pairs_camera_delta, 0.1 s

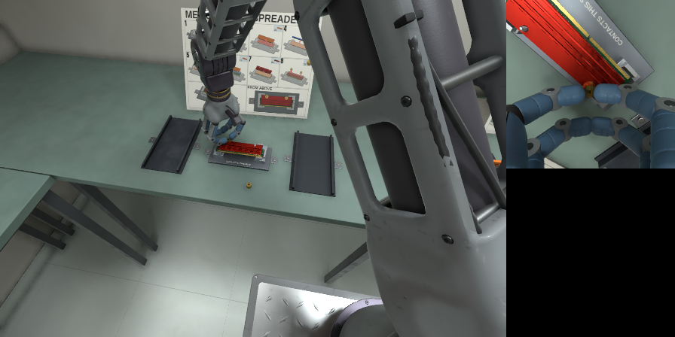R -85 -94 694, 0 58 81, -81 48 -35, 8, tips 18 -12 131, 18 11 131, -18 6 129, -18 -6 129. Camera 546, 0 -59 -81

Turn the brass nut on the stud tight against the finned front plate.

position x=+8 y=-3 z=+2 rotation rx=-0.5 ry=+16.4 rz=+22.7 grip=-8 thumb thumb_x=+0 thumb_y=+5 thumb_z=-3 index index_x=+0 index_y=-10 index_z=-6 middle middle_x=+0 middle_y=-6 middle_z=-4 ring ring_x=+0 ring_y=+7 ring_z=-4
